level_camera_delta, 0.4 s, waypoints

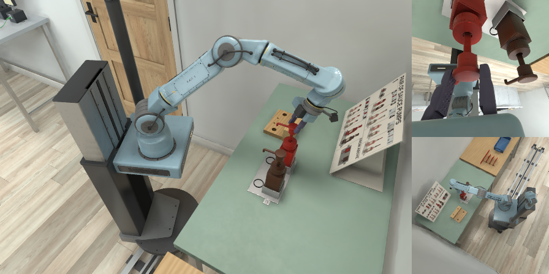R 288 692 698, -34 94 -6, 19 1 -98, 36. Base. Camera 925, -3 72 70, 100 4 0

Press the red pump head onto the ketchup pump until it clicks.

R501517500500500500491 B500500500
